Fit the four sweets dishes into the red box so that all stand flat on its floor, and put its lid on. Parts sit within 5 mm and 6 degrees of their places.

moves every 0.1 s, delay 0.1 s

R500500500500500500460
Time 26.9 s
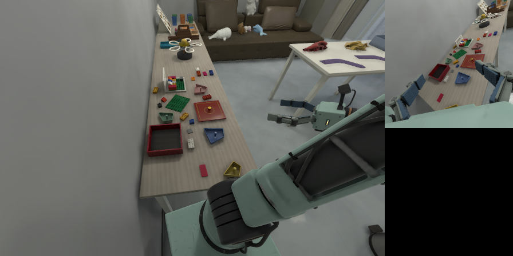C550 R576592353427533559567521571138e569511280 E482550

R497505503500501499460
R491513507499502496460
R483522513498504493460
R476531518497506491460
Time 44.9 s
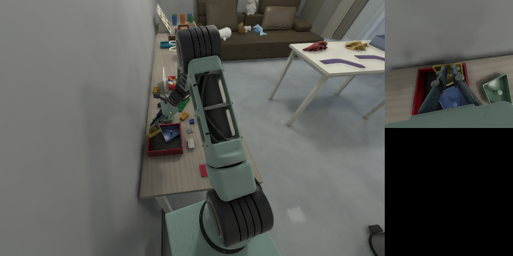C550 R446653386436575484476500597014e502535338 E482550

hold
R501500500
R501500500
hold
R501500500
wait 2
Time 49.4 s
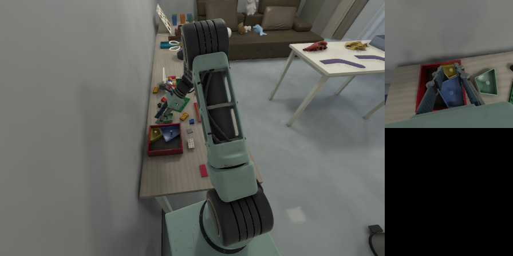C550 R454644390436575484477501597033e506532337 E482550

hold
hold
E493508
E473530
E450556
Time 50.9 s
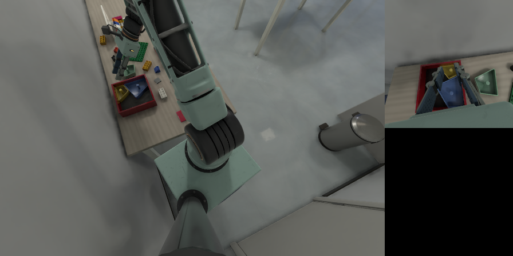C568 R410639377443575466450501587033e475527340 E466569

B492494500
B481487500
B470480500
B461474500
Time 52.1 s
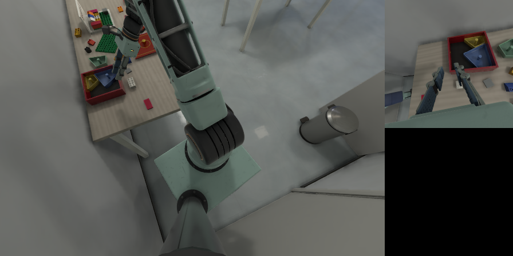C568 R410638377443575467450501587033e474527341 E466569

hold
B502498500
B503494500
B503489500
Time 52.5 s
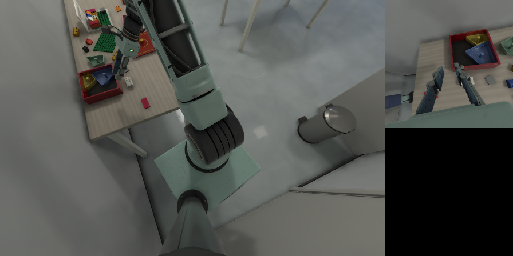C568 R410639377443575467450501587033e476527340 E466569

B503485499
B504482499
B504479500
B505475500
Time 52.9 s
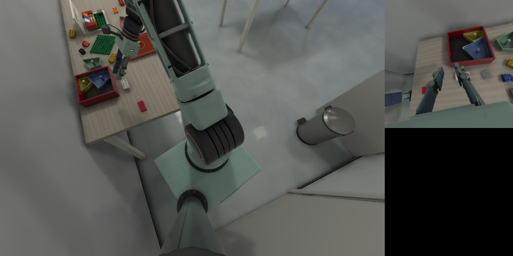C568 R410639377443575467450501587033e475527340 E466569

B506472500
B507470500
B508468500
B508466499
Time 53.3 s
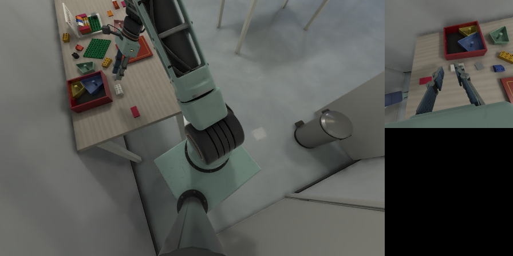C568 R411639377443575467450501587033e474527339 E466569

B508464499
B508463499
B509462500
B509462500
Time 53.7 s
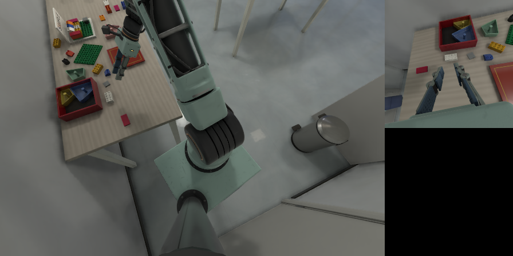C568 R410639377443575466450501587033e474527339 E466569

B509461499
B509461499
B509462500
B509463500
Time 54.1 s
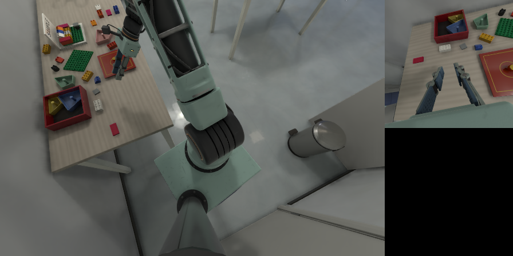C568 R410639377443575466450501587033e474527339 E466569

B509464499
B508465499
B507467500
B507469500
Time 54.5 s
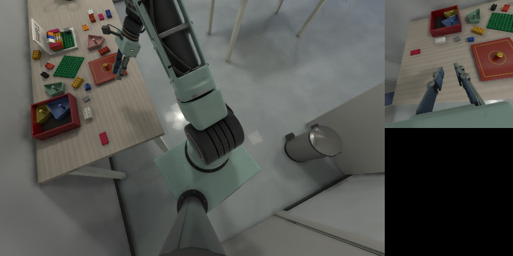C568 R410639377443575466450501587033e474527339 E466569

B507473499
B506475499
B505478500
B504481500
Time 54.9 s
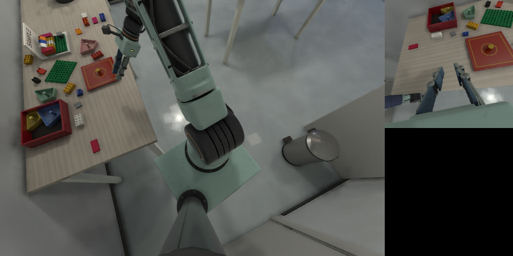C568 R410639377443575466450501587033e475527340 E466569

B503485500
B503489500
B502492500
B501496500
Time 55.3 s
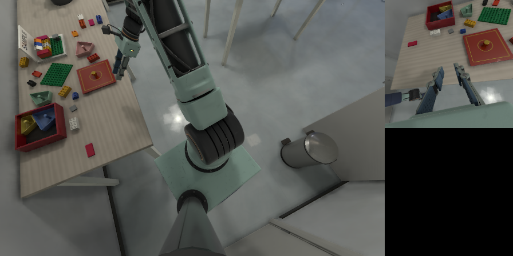C568 R410639377443575466450501587033e475527340 E466569

B501498501
B504496505
B509493510
B514489516
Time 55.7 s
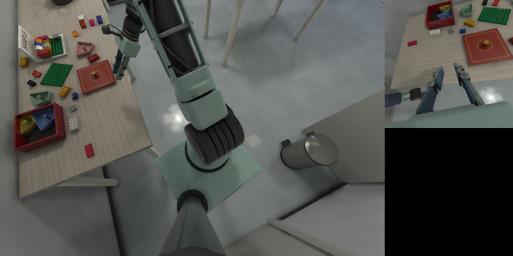C568 R410638377443575467450501587033e476527340 E466569

B519485521
B523482526
B527479531
B531476536
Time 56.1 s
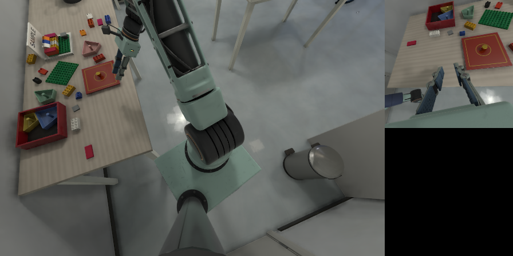C568 R410639377443575467450501587033e476527339 E466569

B535473540
B538471543
B541469546
B543468549
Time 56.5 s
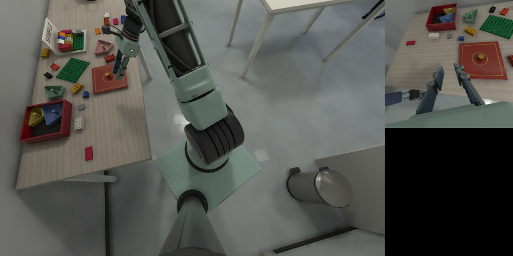C568 R410639377443575467450501587033e476527338 E466569

B546466552
B547465553
B549464555
B549464556
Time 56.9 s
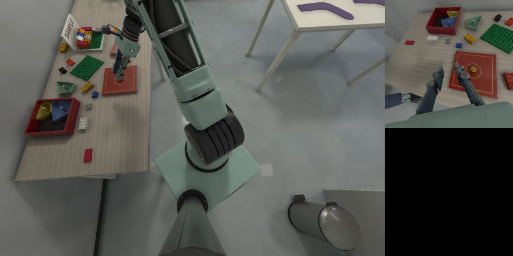C568 R410638377443575467450501587033e476527338 E466569

B549464556
B549464556
B549464555
B546465552
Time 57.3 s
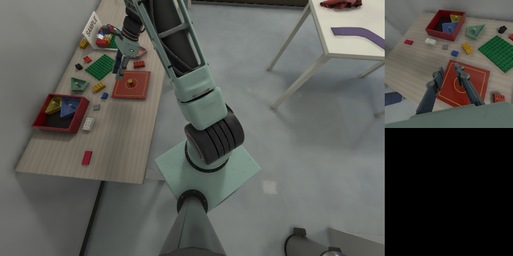C568 R410639377443575466450501587033e476527338 E466569

B544467550
B542469547
B539471544
B536472542
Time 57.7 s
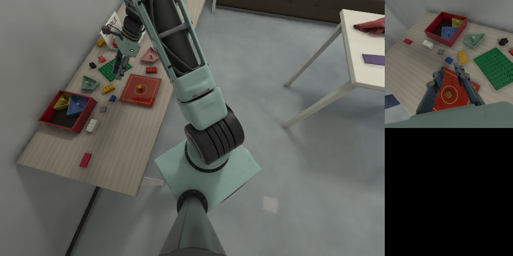C568 R410639377443575466450501587033e476527338 E466569

B533474539
B529477533
B525481528
B521484524
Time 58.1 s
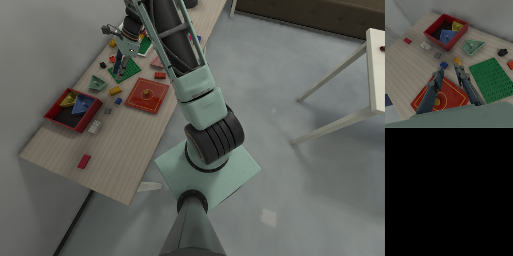C568 R410639377443575466450501587033e476527339 E466569

B516487519
B511491513
B506495508
hold
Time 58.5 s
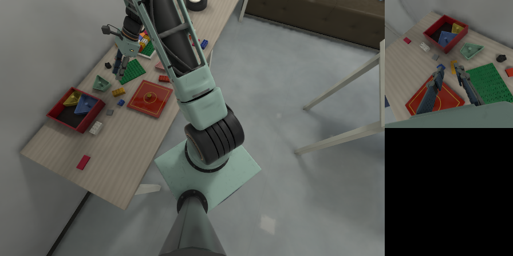C568 R410639377443575466450501587033e475527340 E466569

hold
hold
hold
hold
E512493
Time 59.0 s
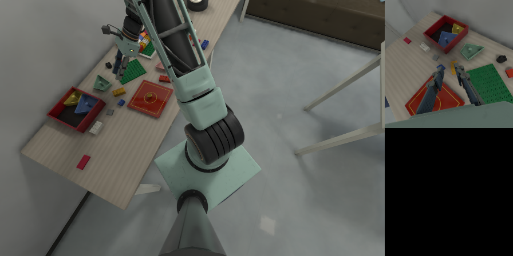C568 R410639377443575466450501587033e475527340 E466569

E538478
E570459
E595445
E602440
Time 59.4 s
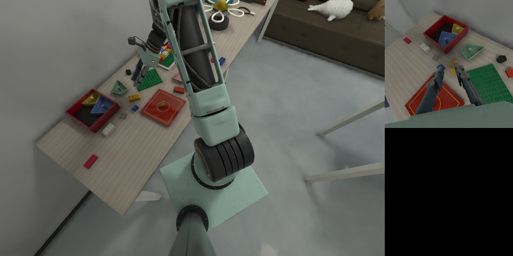C562 R437640388438575477466501594033e494528341 E476563

E587449
E556467
hold
hold
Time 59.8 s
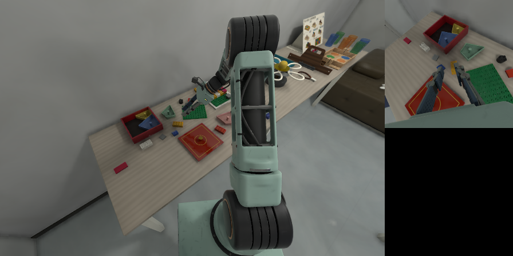C551 R492643397434575500500501600033e530531333 E496551

hold
hold
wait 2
R494502506500501499500
R487504513500503499500
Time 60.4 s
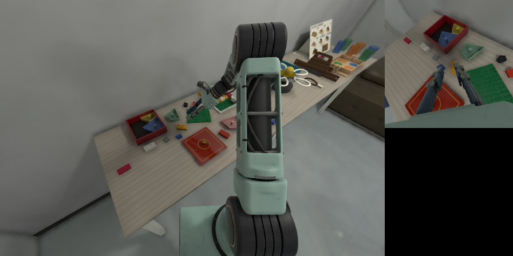C550 R496644396434575501503501600033e532532332 E497550

R478506521500505498500
R472508527500506497500
R468509530500506497500
R466510532501507497500
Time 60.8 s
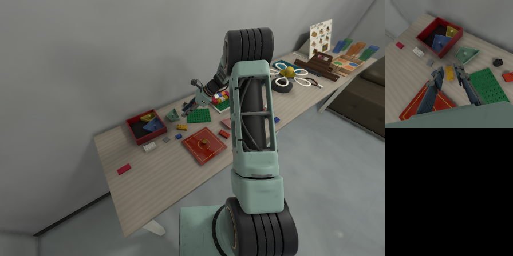C550 R487646405436577505509501600033e527536335 E497550

R467513532501508497500
R469518529500507498500
R475526525500506498500
R481530519501505498500
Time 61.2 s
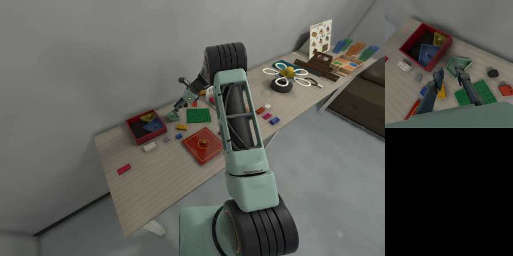C550 R473652418440580510518501598033e518545340 E497550

R489527511
R497520504
R501511501
hold
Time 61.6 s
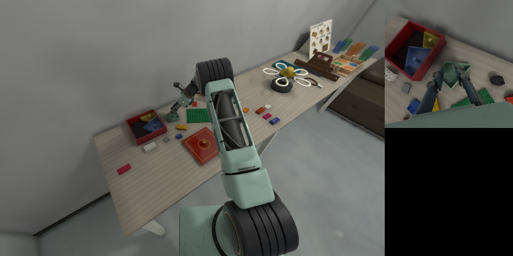C550 R468663423442581513522501597033e514555343 E497550

hold
R498505501500501500500
R497510501500501500489
R497512500
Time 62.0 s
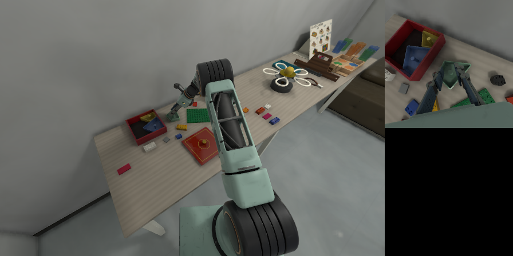C550 R468664424442581513523500597033e514556344 E497550

R498508500
R500505500
hold
hold
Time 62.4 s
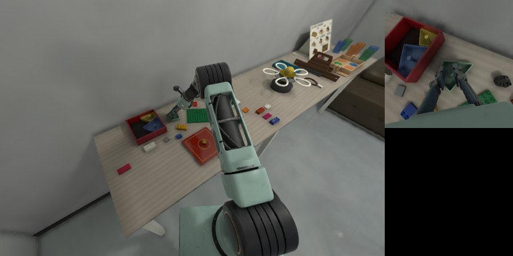C550 R467668424442581513523500597022e514559345 E497550

R500500500500500500478
hold
hold
hold
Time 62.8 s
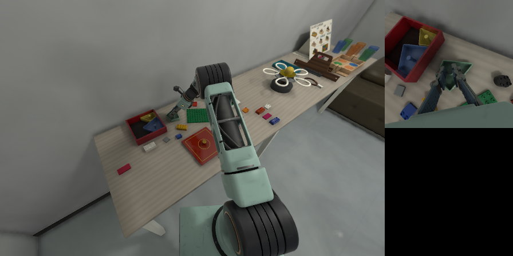C550 R467669424442581513523500597015e514559345 E497550

hold
hold
R500498500
R500489500
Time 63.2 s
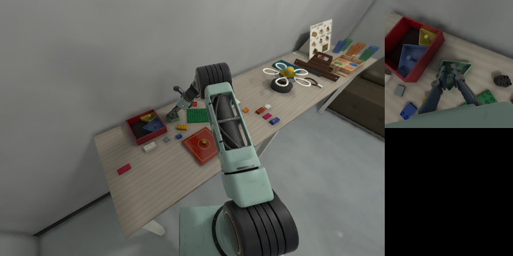C550 R467669424442581513523500597014e514559345 E497550

R499478500500501500500
R496465497501503502500
R492456493501507504500
R487460489501512506500
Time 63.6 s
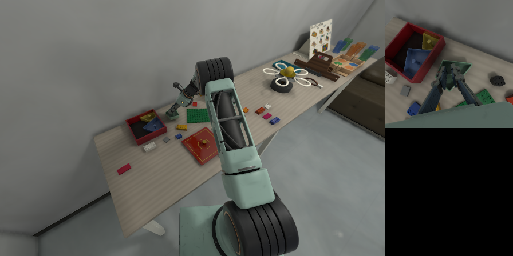C550 R466660423442580515526500597014e514552342 E497550

R483471485502515507500e499462478
R480483482502517505500e498467478
R480488481501518503500e499472479
R480493481500518502500e498478482
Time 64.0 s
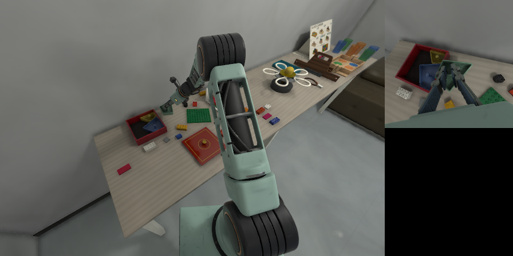C550 R460647417440574531546500589014e514536333 E497550

R480496482500518501500e494482484
R480499481499519500500e480485481
R481501479498519499500e458488472
R481502479498519498500e445492465
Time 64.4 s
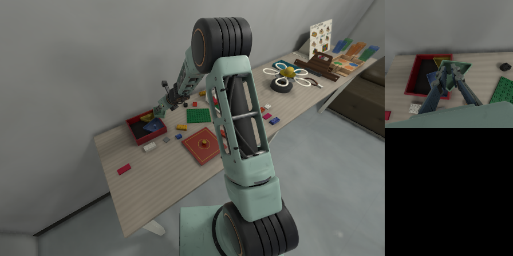C550 R451645409450574546569501573014e510527325 E497550

R480501481498519498500e443497462
R480500483498520498500e447501460
R480501482498520499500
R480501481498519499500
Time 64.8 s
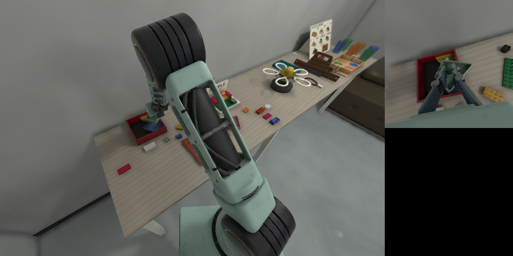C550 R443646400467577555586501551014e487525309 E497550

R479501481498519499500
R479502482498519499500e468512470
R479504481498520500500e475512478
R481506482498519500500e482512487
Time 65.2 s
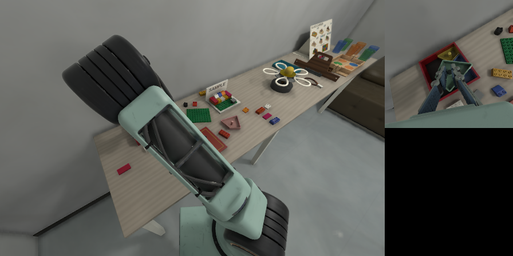C550 R435647392485580559597501524014e471529295 E497550

R482508483498517500500e486513494
R487511487498513500500e489513500
R492513491499508500500e493511503
R497508496e497506504
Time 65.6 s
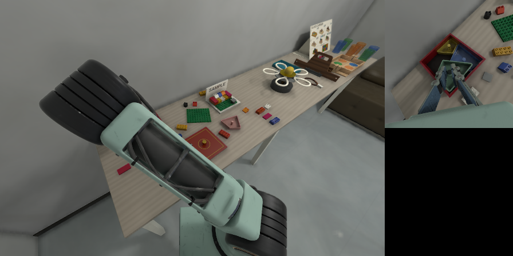C550 R427651385501581558600500499014e465535292 E497550

R499502499500501500500
hold
hold
R500506499
